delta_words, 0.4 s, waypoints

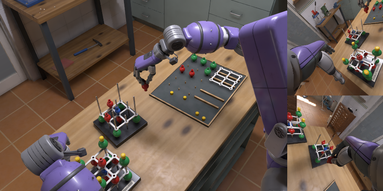R -36 727 763, -4 100 0, -100 -4 5, 3, tips 15 37 124, 23 56 125, 6 55 125, -10 43 56. L -271 702 410, 0 100 0, 30 0 -95, 96, tips 15 12 123, 21 -106 124, 4 -106 125, -13 -107 122. Base. Camera 978, -4 73 68, 100 6 0

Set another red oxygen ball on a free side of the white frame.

R left 70 near 60 ccw 1 close 3t500506498i499497498m500497498r500500500 L right 1 up 1 B500500500
